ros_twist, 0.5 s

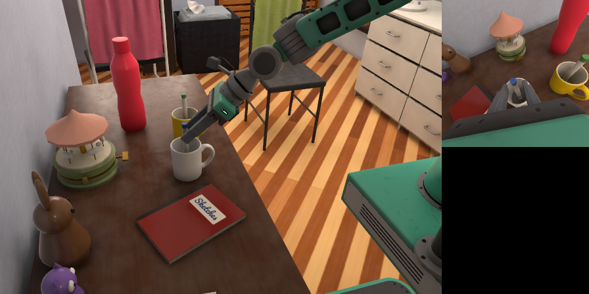R 417 490 883, 20 67 -72, 96 -28 0, 36. Camera -308 605 1353, 79 -22 -58, -26 -96 1

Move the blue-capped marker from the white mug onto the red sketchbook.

twist: {linear: {x: 0.001, y: -0.001, z: 0.000}, angular: {x: 0.00, y: 0.00, z: 0.00}}
gripper: {position: 0.013}
